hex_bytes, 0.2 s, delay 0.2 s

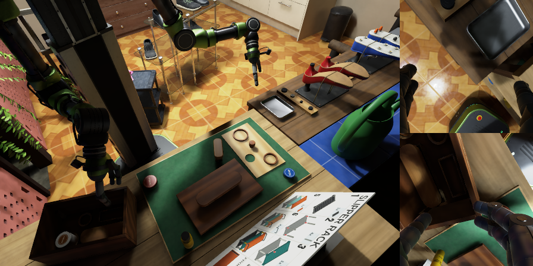R -333 626 321, 0 100 -9, 3 9 100, 57, tips 0 -57 145, 12 18 147, -12 18 147. L 249 692 958, 24 95 -20, -23 -15 -96, 126, tips 0 75 145, 12 -74 147, -12 -74 147. Base. Camera 780, -6 76 65, 100 8 0

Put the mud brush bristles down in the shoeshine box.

8138007FD7FB7F48018B78008008008008008008008008007F38057EE8078088030008008008008008008008008008008E595D883
